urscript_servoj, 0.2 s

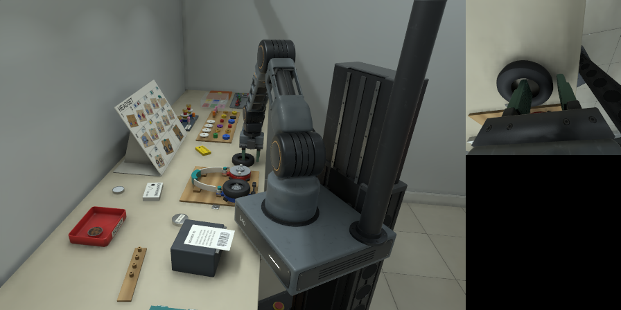R joints 105 44 100 0 36 -164, -61 -452 20, 0 1 -100, -86 52 0, 46. Torso joints 503. Base. Camera 531 601 621, -39 -81 -44, -91 42 3
servoj([1.8312, 0.7655, 1.7501, -0.0044, 0.6326, -2.8570])
rq_move(130)
set_torso([0.503])
set_base([0.000, 0.000, 0.0000])

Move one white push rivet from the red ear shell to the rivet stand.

servoj([1.8310, 0.7539, 1.7546, -0.0043, 0.6395, -2.8568])
set_base([0.000, 0.000, -0.0001])
